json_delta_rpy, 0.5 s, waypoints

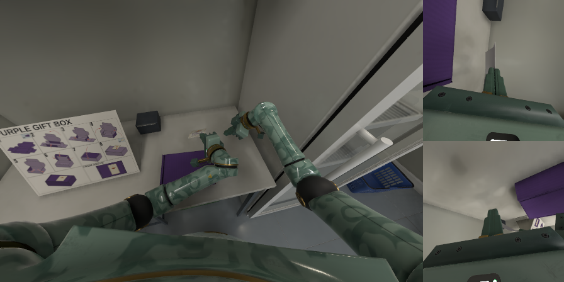R 555 -26 993, 18 59 -79, -98 16 -11, 0. L 500 81 1022, 82 49 -31, 34 3 94, 0. Base. Head 5 52. Camera 106 7 1493, 62 6 -78, 9 -100 0

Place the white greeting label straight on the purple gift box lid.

{"right": {"position": {"x": -0.1, "y": 0.2, "z": 0.2}}, "left": {"position": {"x": -17.7, "y": -46.4, "z": -1.6}, "rotation": {"roll": 0.1, "pitch": 0.0, "yaw": -2.2}, "grip": 0.03}, "base": {"forward": -0.1, "left": 0.1, "turn_left": 0.0}, "head": {"pan": 0.1, "tilt": 0.0}}
